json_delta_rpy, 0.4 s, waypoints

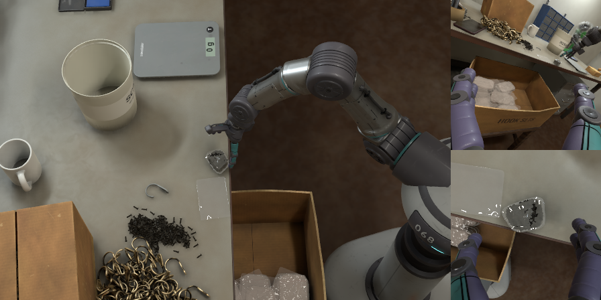R 217 -471 819, 28 -16 -95, -44 -90 3, 81, tips 0 -47 96, 8 46 97, -8 46 97. L 277 109 864, 37 -93 -7, -84 -36 40, 83, tips 0 50 96, 8 -49 97, -8 -49 97. Camera 708 32 2147, -33 -33 -89, -69 73 -2

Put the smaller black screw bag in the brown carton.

{"right": {"position": {"x": 12.8, "y": -7.3, "z": -42.9}, "rotation": {"roll": -0.1, "pitch": -0.7, "yaw": 0.0}, "grip": 0.89, "thumb": {"thumb_x": 0.0, "thumb_y": 2.0, "thumb_z": -1.1}, "index": {"index_x": 0.0, "index_y": -2.6, "index_z": -0.1}, "middle": {"middle_x": 0.0, "middle_y": -2.6, "middle_z": -0.1}}, "left": {"position": {"x": 0.0, "y": -0.1, "z": -0.2}}}
